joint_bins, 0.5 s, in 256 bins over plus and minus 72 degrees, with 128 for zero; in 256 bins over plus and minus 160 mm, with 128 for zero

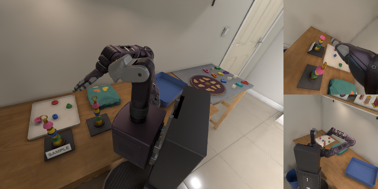R joints 129 58 -86 133 114 -67 45, 323 -67 253, -12 15 -98, 76 65 1, 23, tips 50 86 62, 22 120 82, 4 125 90, -14 120 83, -35 99 75. Torso joints 524. Base. Camera -62 280 656, 28 -72 -63, -90 -43 10

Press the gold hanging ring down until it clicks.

120 132 131 132 127 138 114 73 127 128 129 128 126 129 128 130 126 128 128 128 128 129 127 128 128 128 128
